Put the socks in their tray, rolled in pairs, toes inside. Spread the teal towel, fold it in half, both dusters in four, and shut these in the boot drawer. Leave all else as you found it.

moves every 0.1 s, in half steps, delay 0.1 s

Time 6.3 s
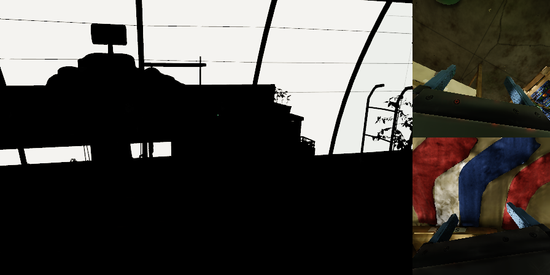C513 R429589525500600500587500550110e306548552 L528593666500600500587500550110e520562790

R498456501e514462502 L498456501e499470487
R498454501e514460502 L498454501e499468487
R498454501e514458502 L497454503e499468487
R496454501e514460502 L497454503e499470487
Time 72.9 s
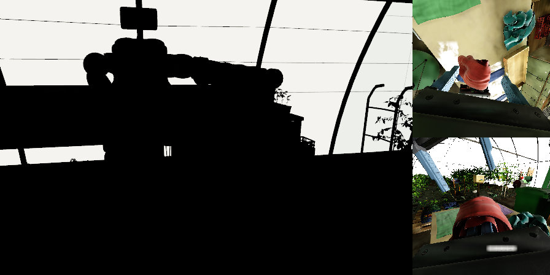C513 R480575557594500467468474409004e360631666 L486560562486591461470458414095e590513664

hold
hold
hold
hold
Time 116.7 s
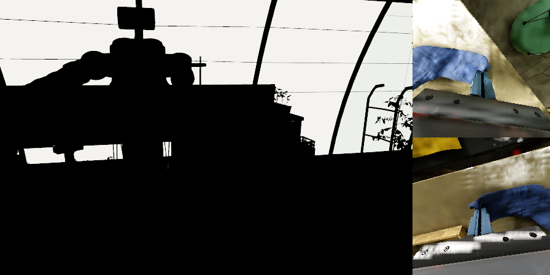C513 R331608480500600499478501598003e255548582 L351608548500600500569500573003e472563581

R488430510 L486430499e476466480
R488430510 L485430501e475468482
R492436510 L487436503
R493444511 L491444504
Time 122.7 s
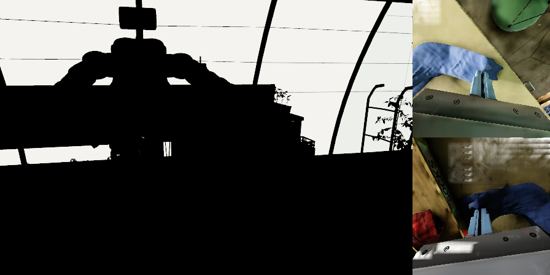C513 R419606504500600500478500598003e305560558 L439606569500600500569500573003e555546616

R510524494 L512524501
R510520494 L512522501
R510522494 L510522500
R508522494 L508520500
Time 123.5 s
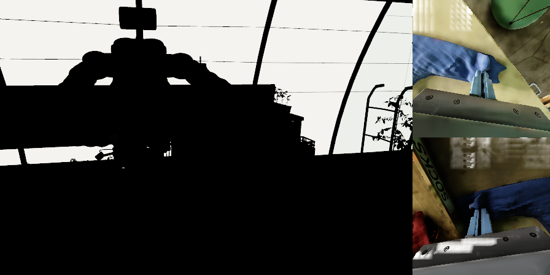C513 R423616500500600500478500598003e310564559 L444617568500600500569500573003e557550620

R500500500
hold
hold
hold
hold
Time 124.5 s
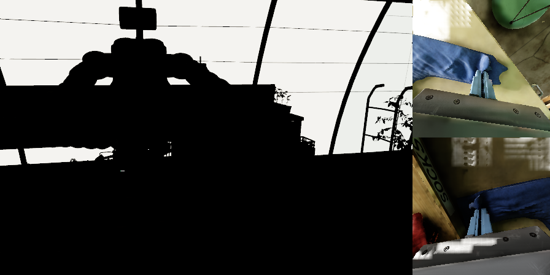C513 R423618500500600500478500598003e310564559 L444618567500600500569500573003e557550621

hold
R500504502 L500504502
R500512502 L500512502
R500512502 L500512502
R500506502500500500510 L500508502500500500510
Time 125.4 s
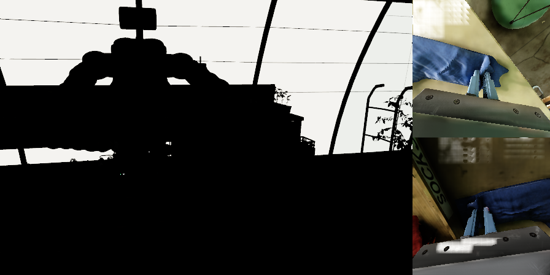C513 R423621499500600500478500598018e312565559 L445621568500600501569500573014e558551622

R502498492 L506496510
R502498492500500500506 L506498510500500500508
R501496494 L506498510
R501496494498500500506 L506498510498500500507
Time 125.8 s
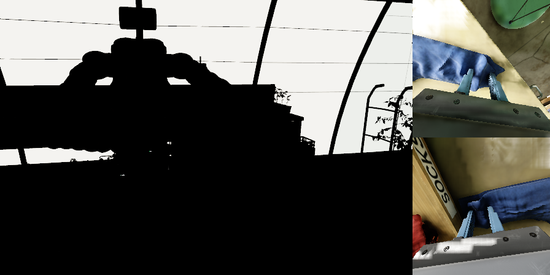C513 R424621497500600500478500598030e313565558 L447621570500600500568500573035e559550624

R501496496 L505498507
R500496498 L503496507
R500492500 L501492504
R498488500 L501488504500500500504
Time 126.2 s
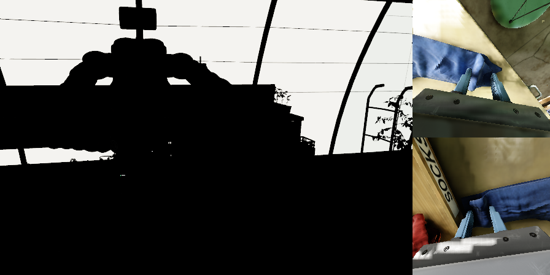C513 R424621496500600499478501598036e313565558 L448621571500600500569500573042e560550625

R498482502 L500484502
R499478504500500500503 L500480502
R499484504
hold
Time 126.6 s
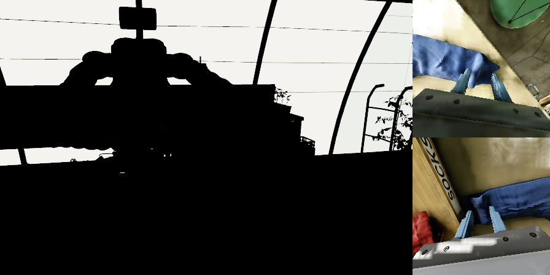C513 R424617496500600499478501598037e313563558 L448618571500600500568500573046e561549625

L498496502
hold
hold
hold
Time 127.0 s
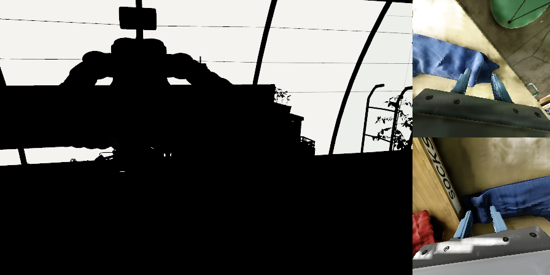C513 R424617496500600499478501598039e313563558 L448618571500600500568500573046e561549625

R485468503494490501500 L509468504500510500500
R473440502487480501504 L521440505500522500500
R467426503483476502500e463460490 L526428504500526500500e522450501
R470434506483476502507e465464492 L524436503500524498500
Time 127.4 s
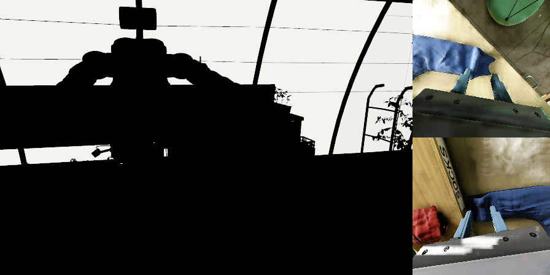C513 R421610496499600493469506595043e309560557 L451610572500600500575501566046e563545626

R470442506484476500500e464470496 L523442499500526498500
R472454508485476501500 L521454499502526500500
R471462510483476502500 L520462494502526500500
R472466516481474502500 L520468492500526500500
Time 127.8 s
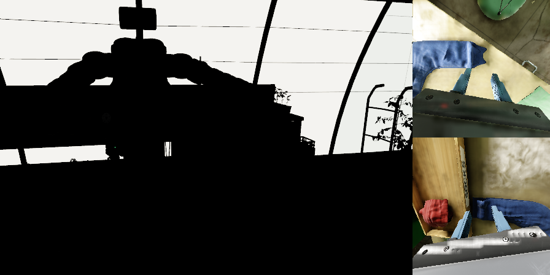C513 R414598498501598479451518585046e296552557 L457598571500600500588500548046e569535627

R471472520481472502500 L519470488500526500500
R468472524481472502500 L520470484500528500500
R467472527481472502500 L521472478500528500500
R469474530481472504500 L520474474500526500500
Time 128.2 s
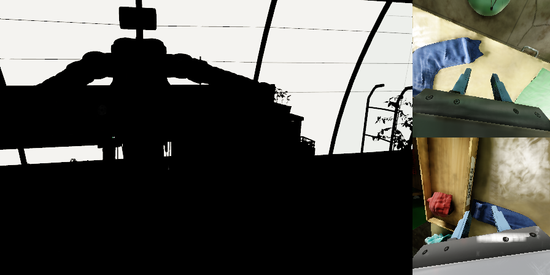C513 R408593502504595468436528572046e288549559 L461593568500600500595500532046e571531628

R470474534481472504500 L521474470500528500500
R469476536481472502500 L522476468500528500500e500476490
R469478538481472502500 L522478466498528500500
R470480540481472502500 L521480464498526500500
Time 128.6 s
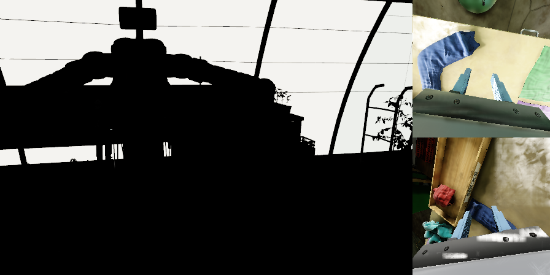C513 R402588509511589456422535552046e276545564 L465588561500600500599500512046e572526628

R472480541481472502500 L521480462500526500500
R474482541481472502500 L521482460500528500500
R476484542481474502500 L519484461500528498500
R478486544481472502500 L519486461500528498500
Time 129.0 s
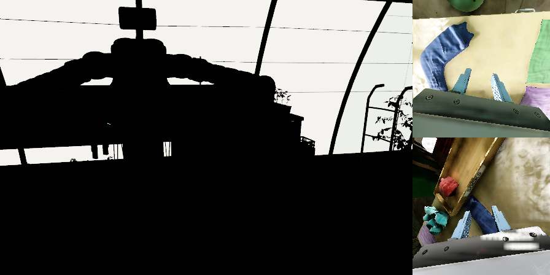C513 R395584518520581446412540527046e261541573 L470585551500600500599500489046e572522626

R480486543481472502500 L517488461500528500500
R482488541481472502500 L515490460500528500500
R489490541481472502500 L512494464498526500500e488494481
R493492539481472502500 L510496465498526500500e486492478
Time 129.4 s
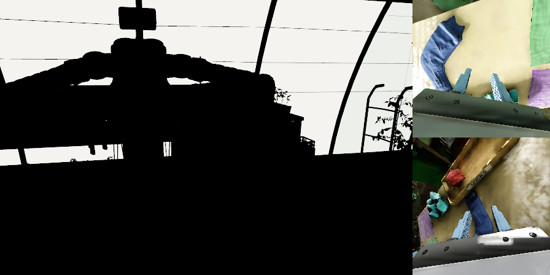C513 R392582527531574440409541502046e251538581 L473583543500600500595500469046e570520623

R501496539479472501500 L504498464500528500500
R509500541479472501500 L494500462500528500500
R520504546481472502500 L479504458500528500500
R532508550481472502500 L467508454498528500500
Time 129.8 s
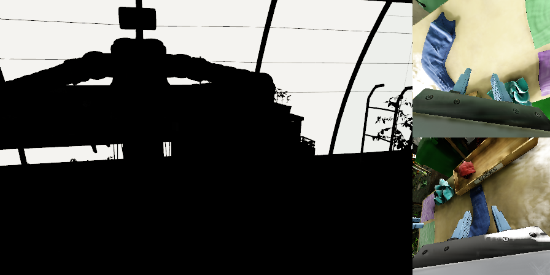C513 R393582535543565438410538478046e245537586 L472584534500600501586500450046e566519618

R545512555481472502500e516520493 L454512451498528500500
R554514559481472504500 L446516447500528500500
R559516558481472502500 L441518446500528500500
R564520560481472502500 L434520446500528502500e429512433
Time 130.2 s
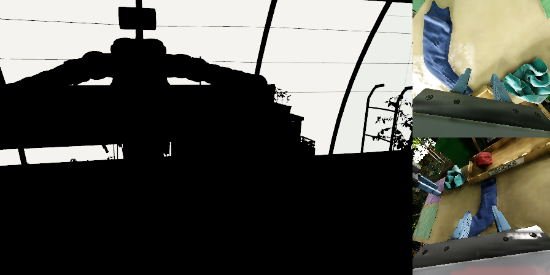C513 R404586547554558439416531455046e249543585 L461587522500600501574500433046e556521606

R570522561479472501500 L428522447498528502500e425514434
R573524558479472501500 L428522447498528500500e424512438
R574526556481472502500 L431526452498528500500
R572526551481472502500 L432526454498528500500
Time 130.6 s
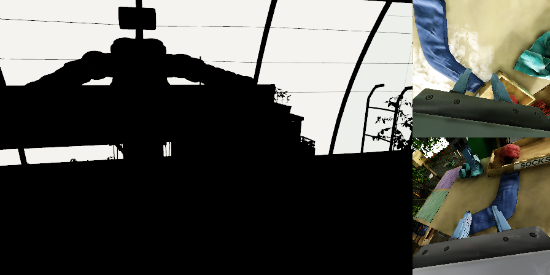C513 R417591557564550443426523437046e256551582 L447592512500600501561500420046e544522596

R569528546481472502500 L437528459500528502500
R564528541481472504500 L443526462500528502500
R558526534481472504500 L453526471498528500500
R552526526481472502500 L462526479498526500500
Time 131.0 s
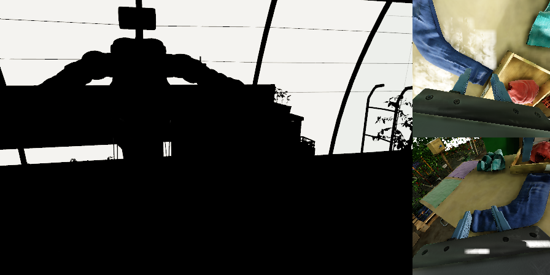C513 R431597566575544450440512421046e266559579 L434599503500600501543501410046e530526587

R545528518485478501500 L471526483500520502500e454514477
R542530514490486500500 L476528486502512502500
R535532508494490501500 L480530489502508500500
R535536508493490503500 L481536492502508500500
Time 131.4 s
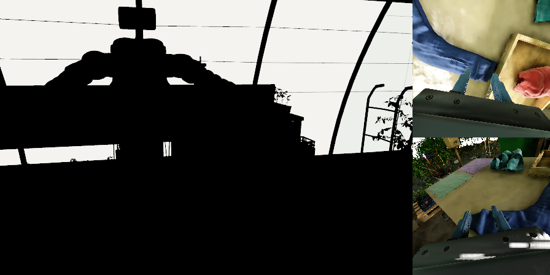C513 R441604569581540457452503412046e274564576 L428606499500600502530502405046e520529582

R533536501493490503500 L483538494502508500500
R531536499494490501500 L487538495502508500500
R530538496494490501500 L489538495502508500500
R526538496494490501500 L492538500502508502500
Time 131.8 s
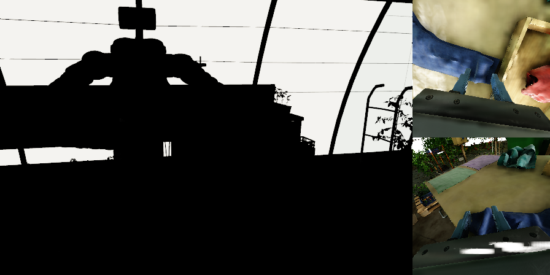C513 R447612569583539461458499409046e278567575 L424614497500600504525504403046e516533581

R517522498496492501500 L498522502
R506506501
hold
R500498502
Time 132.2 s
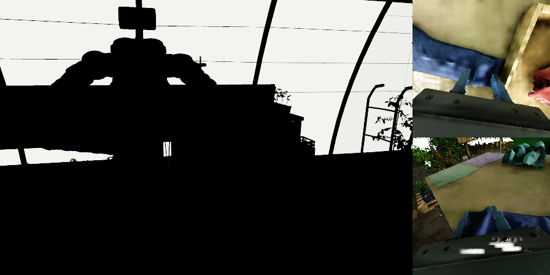C513 R450616568585538464462496407046e281568574 L424618497499600504522504403046e514536581

hold
hold
R503498503 L503498503
R503498503
R503498503
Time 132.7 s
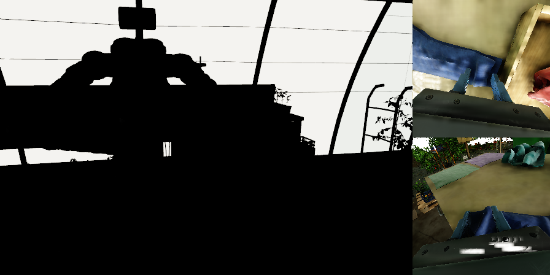C513 R450616568585538464462496407046e281568574 L424618497499600504522504403046e514536581

L502496502
hold
hold
R502502502 L502500502
R502506502 L502504502
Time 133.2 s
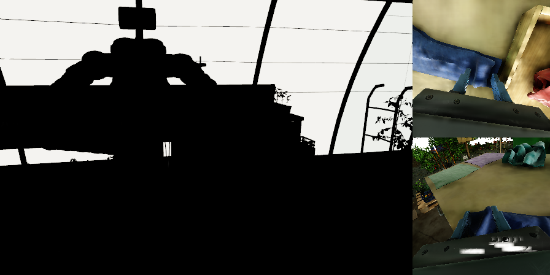C513 R450616568585538464462496407046e282569574 L424618497499600504522504403046e514536581

R502508502 L502508502
R502508502 L502506502
R502508502 L502506502
R502508502 L502506502
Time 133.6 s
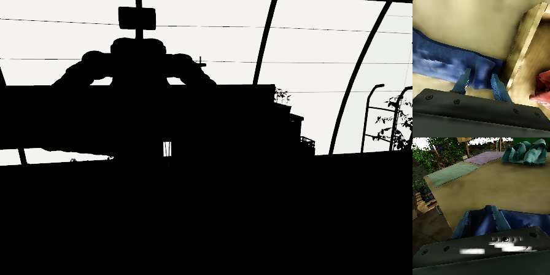C513 R450619568585538464462496407046e282570575 L424621497499600504522504403046e514537581

R502508502 L500508502e483504494
R502508502 L500506502
L502502502
L502502502
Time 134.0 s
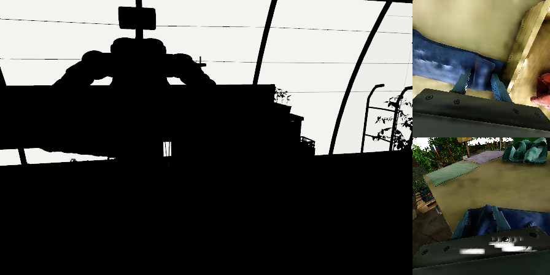C513 R450620568585538464462496407046e282571576 L424622497499600504522504403046e513537581

hold
hold
R500502500500500502494 L501500506500500500495
R500502498500500502490 L500500508500500500490
R499502496 L500502508502500500500
